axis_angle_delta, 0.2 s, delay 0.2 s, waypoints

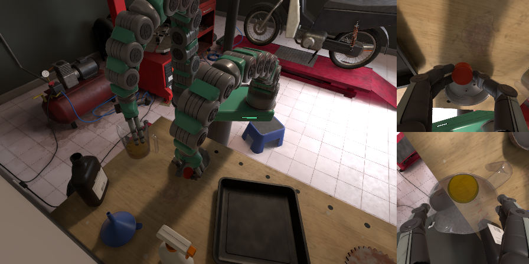R 442 -419 138, 3 -5 -100, 86 51 0, 126, tips 0 -73 146, 12 72 147, -12 71 147. L 609 -196 89, -11 -2 -99, -41 -91 7, 30, tips 0 24 145, 12 -23 147, -12 -23 147. Camera 1034 -179 740, -69 3 -72, 1 100 2

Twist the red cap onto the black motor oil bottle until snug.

right position: 0.0 0.0 0.0; rotation: 0.15 -0.37 0.92 0.3; gripper: 10.9; thumb: 0.0 0.8 -0.1; index: 0.0 -1.1 -0.1; middle: 0.0 -1.0 -0.1
left position: 0.0 0.0 0.0; rotation: 0.03 -0.92 -0.38 0.6; gripper: 1.5; thumb: 0.0 -3.0 -1.4; index: 0.0 2.5 -1.0; middle: 0.0 2.5 -1.0
